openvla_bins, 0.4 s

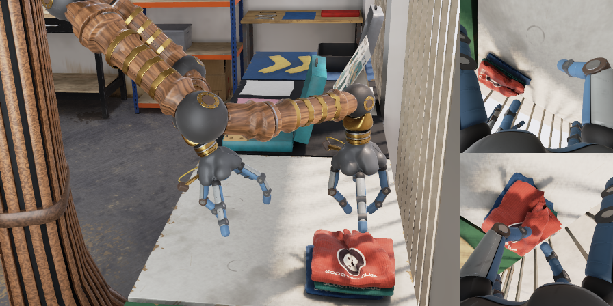R 330 138 1560, 9 93 35, 99 -4 -16, 34, tips 0 -27 179, 146 0 157, 0 26 178, -146 0 157. L 34 144 1631, 49 82 28, -83 35 43, 119, tips 0 69 179, 146 0 157, 0 -70 178, -146 0 158. Base. Camera 911, -3 -92 -39

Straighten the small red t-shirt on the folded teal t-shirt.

130 132 128 127 118 128 45 128 128 128 128 128 128 128 128 128 128 128 128 128 128 128 128 128 128 156 128 128 128 128 128 128 128 128 128 128 128 128 128 128 128
